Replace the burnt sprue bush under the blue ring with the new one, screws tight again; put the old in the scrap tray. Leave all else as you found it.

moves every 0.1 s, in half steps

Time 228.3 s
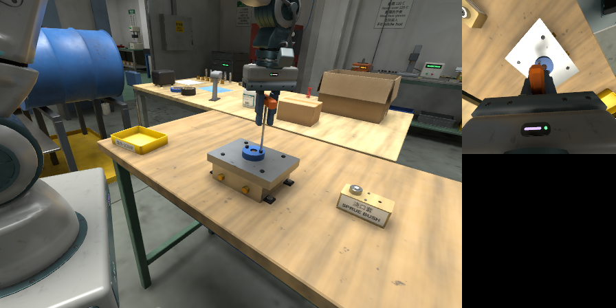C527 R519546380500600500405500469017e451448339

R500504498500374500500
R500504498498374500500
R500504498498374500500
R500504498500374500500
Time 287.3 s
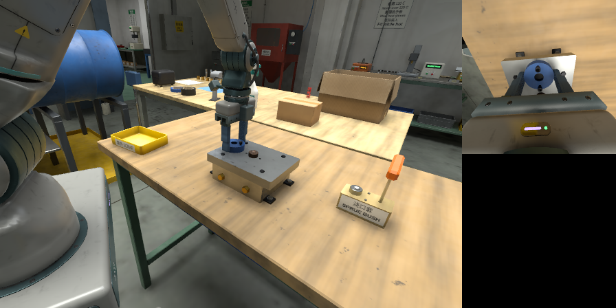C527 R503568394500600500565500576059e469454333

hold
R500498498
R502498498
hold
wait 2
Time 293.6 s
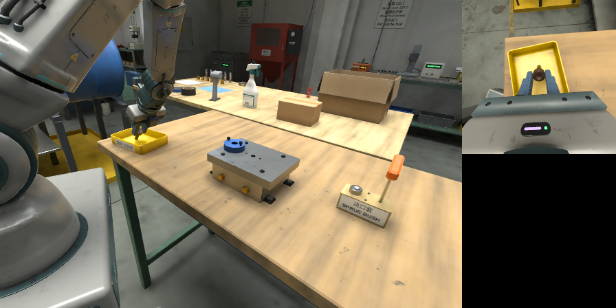C527 R419577434452579538562500578025e470466357

R513528488
R509522491
R504512496
R502506498
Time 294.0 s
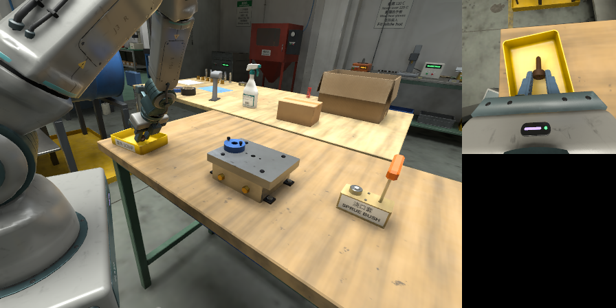C527 R421582433452579539563500578025e475469357

hold
hold
R500500500500500500515
hold
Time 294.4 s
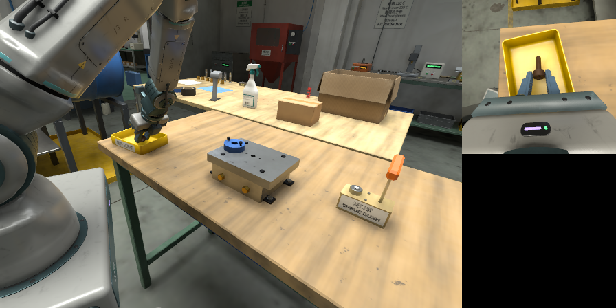C527 R421582433452579539563500578038e475470357

hold
hold
hold
hold
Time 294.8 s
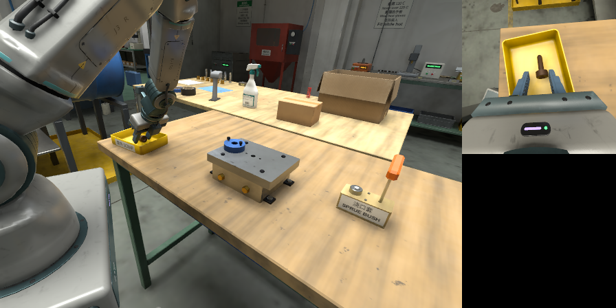C527 R421582433452579539563500578040e475470357

hold
R509470493
R518436486e467446456
R533406474
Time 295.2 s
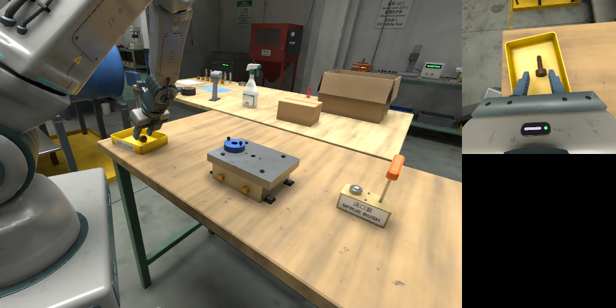C527 R423576432452579539563500578040e472464353

R546398466498500500500
R572410458496500496500
R593430449493500491500
R608452443491500489500
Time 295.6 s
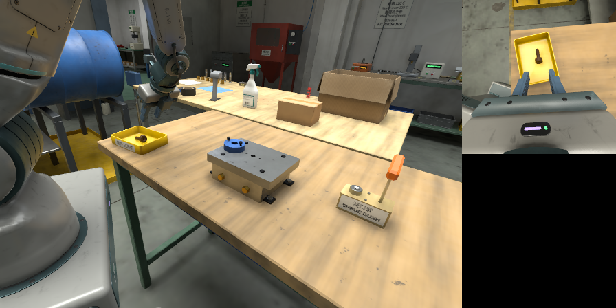C527 R437557423455581537563499578040e461451336

R616468442489500489504
R622480440488500487500
R622488440488500487500
R622494438488500487500
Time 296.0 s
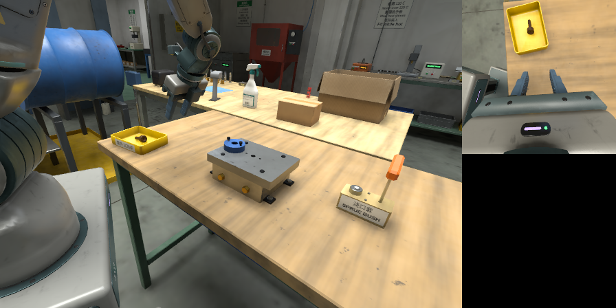C527 R461552411462587531563500578044e458447328

R624498437488500487500
R624500439488502485500
R622502440490502487500
R622502440490500487500
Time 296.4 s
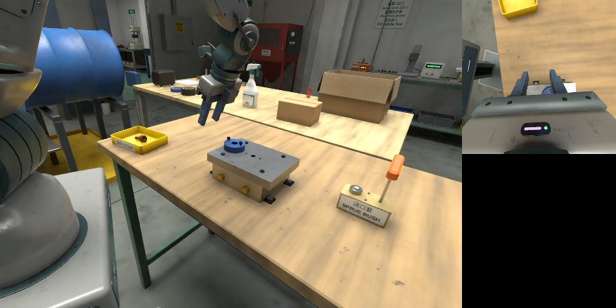C527 R487552398471593524564500577044e462448325

R622502438488500487500
R622502438488500487500
R620502440488500487500
R622502440490502487500
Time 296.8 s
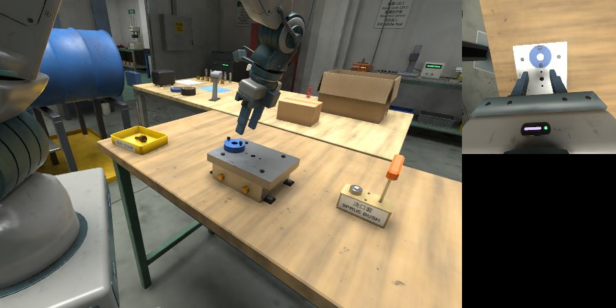C527 R512552385479596517564500577044e469452323

R622502440490502485500
R622502438488500485500
R622502438488500487500
R622502440490500487500
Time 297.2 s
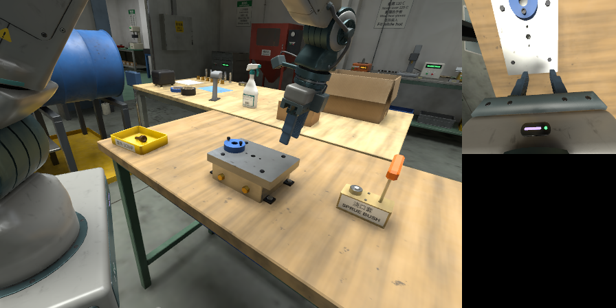C527 R538553372488599510564500577044e478458322

R622500438490500487500
R620500440488500487500
R616500442488502487500
R589502455493502489500
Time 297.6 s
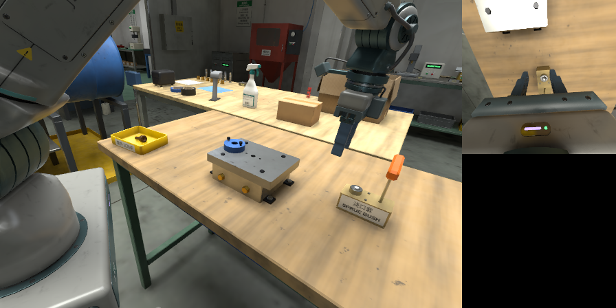C527 R563553360497600502565501576044e489467321

R557500471495500493500
R527498487
hold
hold
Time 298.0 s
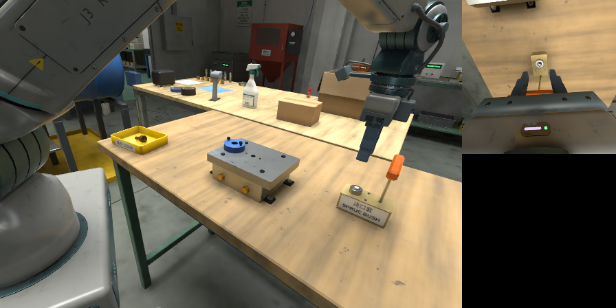C527 R571553356500600500565500576044e493471321

hold
hold
hold
R498500502
hold
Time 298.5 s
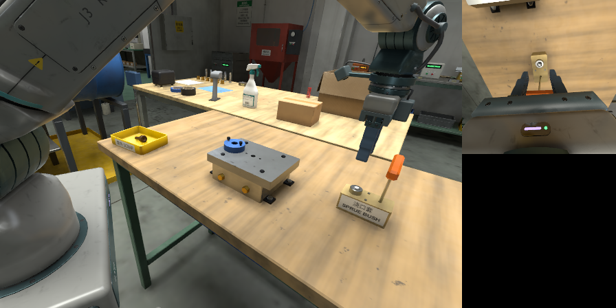C527 R570553356500600500565500576044e493471322

hold
hold
R504526498
R506554495
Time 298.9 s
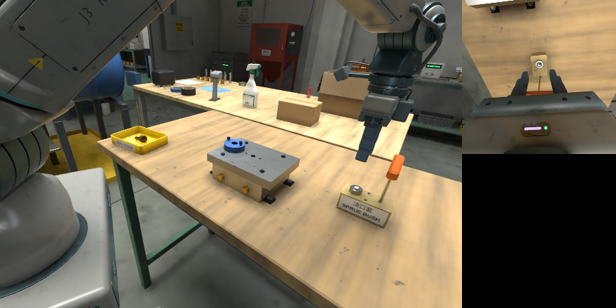C527 R570554356500600500565500576044e493471322

R507576493
R506578495
R504572498
R502562498
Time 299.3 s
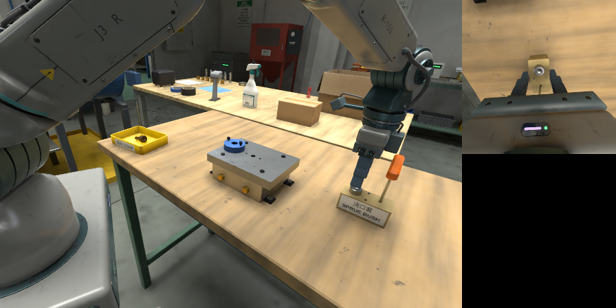C527 R571568355500600500565500576044e498477322

R500540500
R500518500500500498460
R500506500500500498460
R500502498500500500474
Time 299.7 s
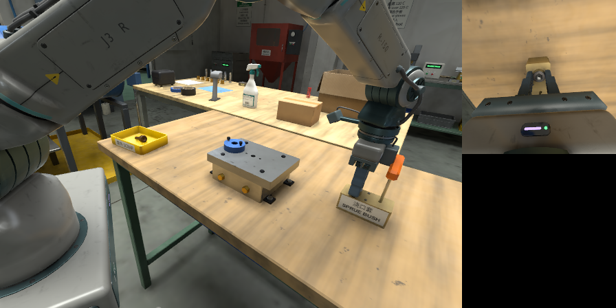C527 R572575355501600500565500576025e499479322

hold
hold
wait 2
R500476500
R500448500
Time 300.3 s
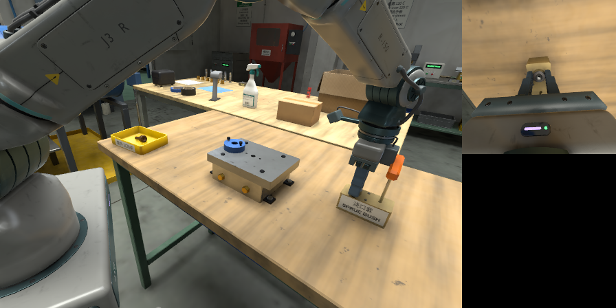C527 R572574355500600500565500576025e499478322

R500416500
R494404503
R479402510
R454412523e451448510
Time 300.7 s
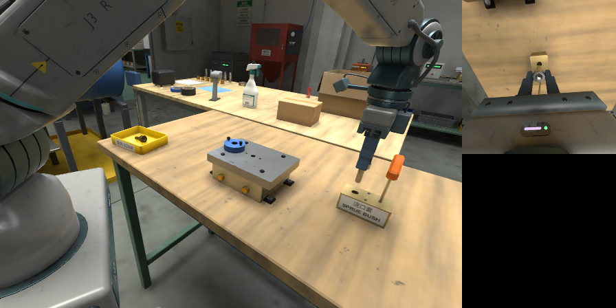C527 R571558355500600500565500576025e493471321

R424440539
R399472550
R388492555
R386498557
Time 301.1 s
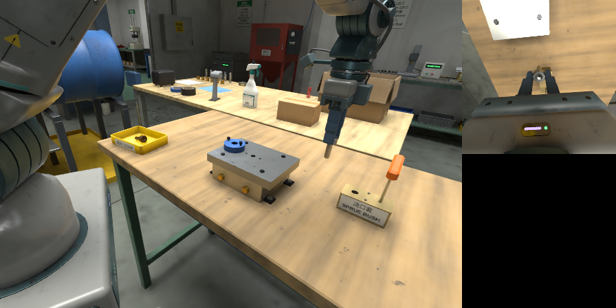C527 R551548365500600500565500576025e479459324

R386498557
R386500557
R386498557
R390500555
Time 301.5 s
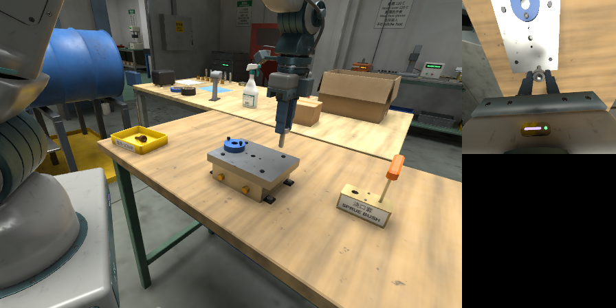C527 R528548377500600500565500576025e466451327

R418500542
R450500524
R481498510
hold
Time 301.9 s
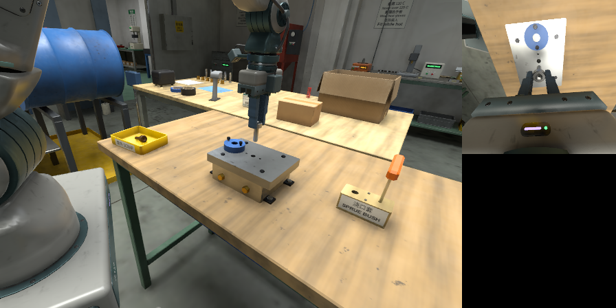C527 R515548383500600500565500576025e460448328

hold
hold
hold
R500500500
R500512500
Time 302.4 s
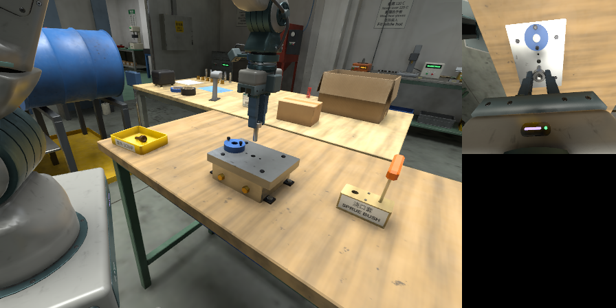C527 R515548383500600500565500576025e460448328

R498532500
R500546500
R500544500
R500538498
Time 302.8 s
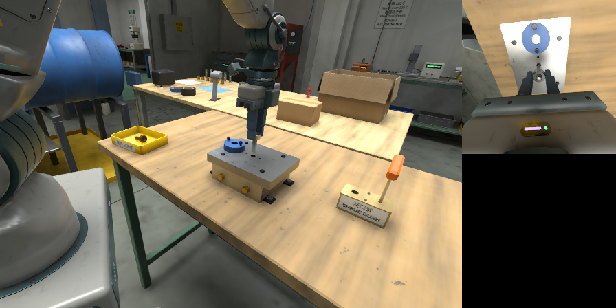C527 R515557383500600500564500576025e463450329

R498530500
R500518500
R500508500
hold
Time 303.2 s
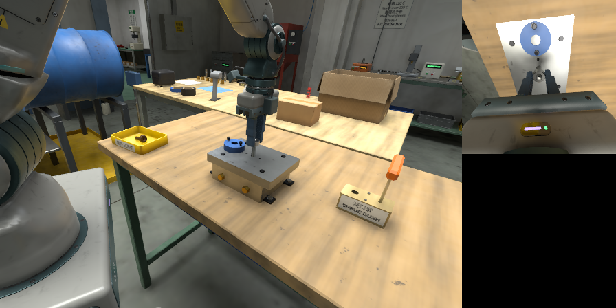C527 R515560383500600500565500576025e465451330

hold
hold
R500522500
R500542500
R500546500
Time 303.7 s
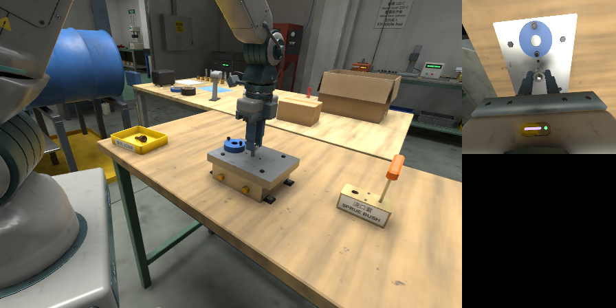C527 R515563383500600500565500576025e467453332

R500532500
R500516498
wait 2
R500500500500500500540
R500500500500500500540
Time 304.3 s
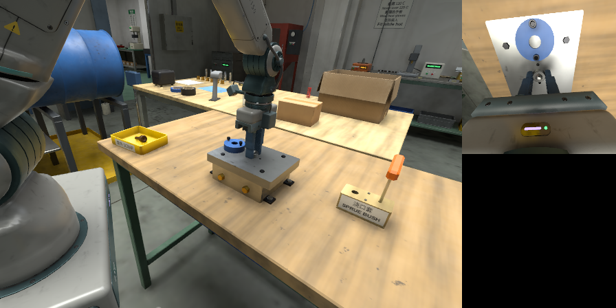C527 R515569383500600500565500576025e469454333

R500500500500500500540
R500500500500500500540
R500500500500500500540
R500500500500500500512
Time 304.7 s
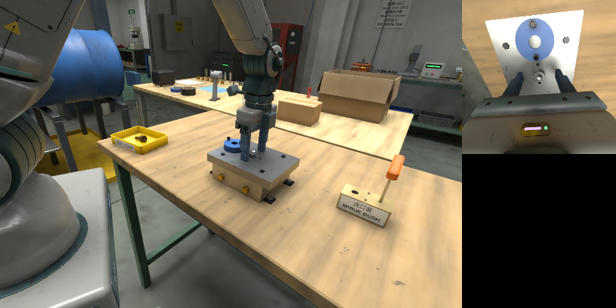C527 R515569383500600500565500576073e469454333

hold
hold
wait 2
R491480507
R478460517500500500506
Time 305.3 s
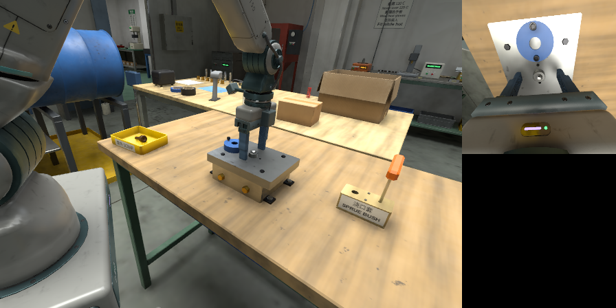C527 R515568384500600500565500576073e469454333

R458452535
R445460547
R449476544
R461492531
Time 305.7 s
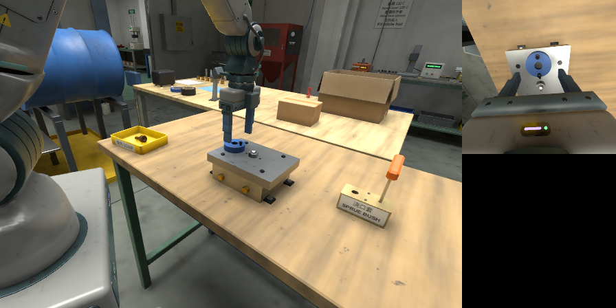C527 R504559392500600500565500576079e462450334

R482500516
hold
hold
hold
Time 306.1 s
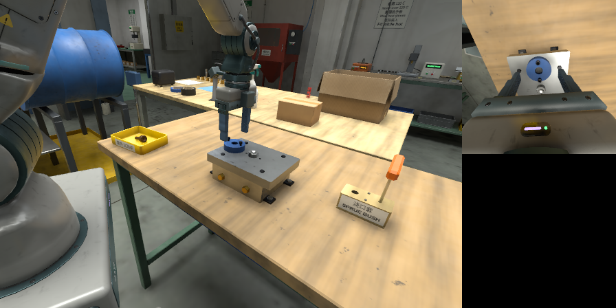C527 R503559394500600500565500576079e461450335

hold
hold
R502500498
hold
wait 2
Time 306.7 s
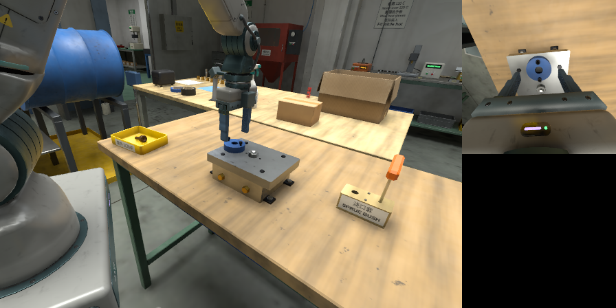C527 R503559394500600500565500576079e461450335

R500522498
R500542498
R500544498
R500532500
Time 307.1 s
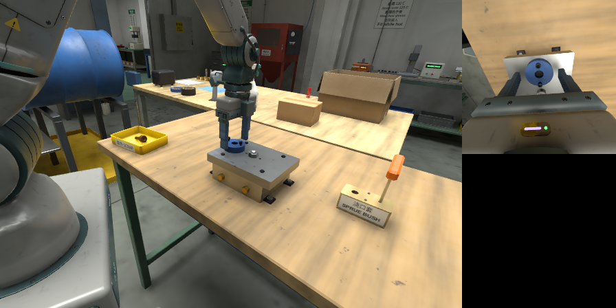C527 R503566393500600500565500576079e464452336

R498516500
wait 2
R500500500500500500460
R500500500500500500460
R500500500500500500460
